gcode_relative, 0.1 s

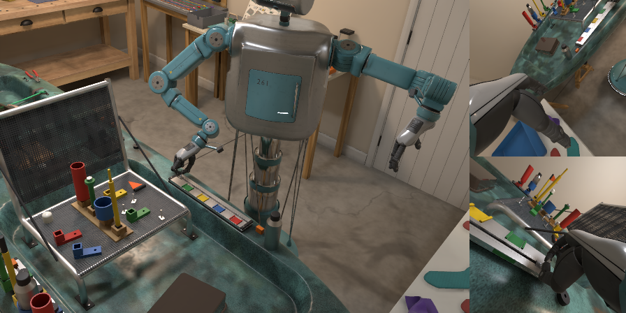R 295 -312 12, 25 -18 -95, 74 -60 30, 0, tips 18 37 106, 20 53 108, 6 45 62. L 431 460 355, -23 20 -95, -73 61 31, 96, tips 15 12 123, 21 -106 124, 4 -106 125. Base. Camera 1650 159 1066, -82 -15 -55, -23 97 6

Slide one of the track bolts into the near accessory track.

T1 G91 G1 X1.0 Y-1.3 Z-0.8 A2.1 B2.5 C-0.2 S0.2
